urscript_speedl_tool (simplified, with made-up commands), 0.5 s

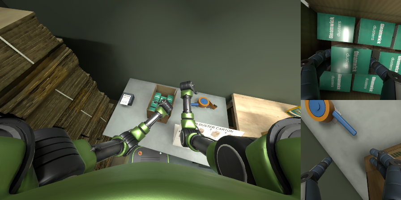R 333 777 513, 14 98 10, -66 17 -73, 88, tips 0 -53 146, 12 52 147, -12 52 147. L 85 850 392, -21 98 6, 31 0 95, 76, tips 0 46 145, 12 -47 147, -12 -47 147. Base. Head 0 60. Camera 963, 0 87 50, 100 0 0

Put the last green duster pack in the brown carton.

right: speedl(in_tool([0.000, 0.000, 0.000, 0.00, 0.00, 0.00]), a=5)
right: rq_move(76)
right: set_thumb([0.000, 0.000, 0.000])
right: set_index([0.000, 0.000, 0.000])
right: set_middle([0.000, 0.000, 0.000])
left: speedl(in_tool([-0.004, 0.000, 0.014, 0.00, 0.00, 0.00]), a=5)
left: rq_move(87)
left: set_thumb([0.000, 0.028, 0.000])
left: set_index([0.000, -0.025, 0.000])
left: set_middle([0.000, -0.025, 0.000])
set_base([0.000, 0.000, 0.000])
set_head([0.00, 0.00])
